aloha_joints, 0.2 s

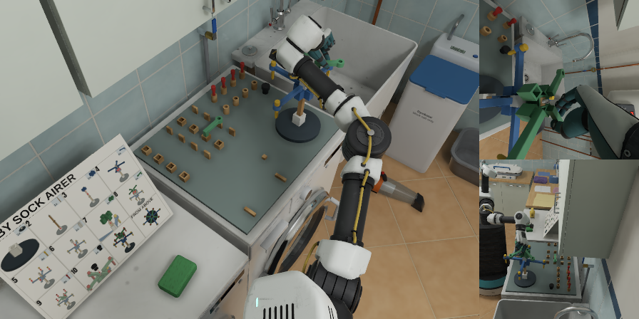R joints 10 107 61 59 -84 23, 255 -838 1142, -50 -23 -83, 44 -90 -1, 12, tips 15 33 125, 24 60 126, 6 60 125, -11 43 56, -22 42 51. Torso joints 232. Base. Camera 97 148 1901, 25 -56 -79, -91 -40 0
[0.176, 1.869, 1.066, 1.022, -1.468, 0.396, 0.13, 0.015, 0.033, 0.125, 0.024, 0.060, 0.126, 0.006, 0.060, 0.125, -0.011, 0.043, 0.056, -0.022, 0.042, 0.051, 0.232, 0.000, 0.000, 0.000]

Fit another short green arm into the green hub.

[0.166, 1.898, 1.055, 1.050, -1.458, 0.384, 0.29, 0.015, 0.024, 0.125, 0.024, 0.071, 0.126, 0.006, 0.071, 0.125, -0.011, 0.042, 0.058, -0.022, 0.042, 0.052, 0.232, 0.000, 0.000, 0.000]
